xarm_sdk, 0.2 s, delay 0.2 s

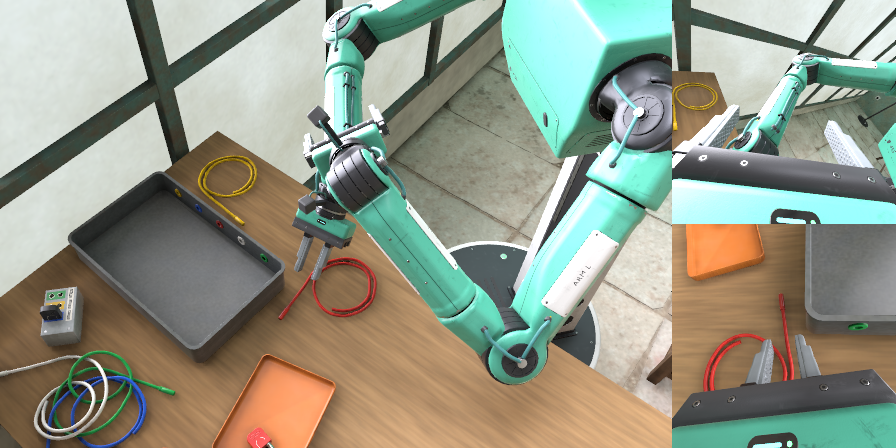R 591 116 49, 45 48 -75, 73 -68 1, 28. L 508 33 343, -10 -92 -38, -94 -4 34, 110. Base. Camera 703 832 1145, -14 -59 -79, -98 22 1
right.set_servo_cartesian([591.3, 115.8, 48.9, 179.3, -41.4, 47.7])
right.set_gripper_position(219)
left.set_servo_cartesian([508.1, 33.1, 342.5, 138.1, -59.2, -50.2])
left.set_gripper_position(850)
base.move(0.0, 0.0, 0.0)

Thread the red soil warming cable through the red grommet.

right.set_servo_cartesian([602.3, 126.9, 36.1, 179.3, -41.2, 47.3])
right.set_gripper_position(141)
left.set_servo_cartesian([508.7, 34.1, 342.2, 138.0, -59.2, -50.1])
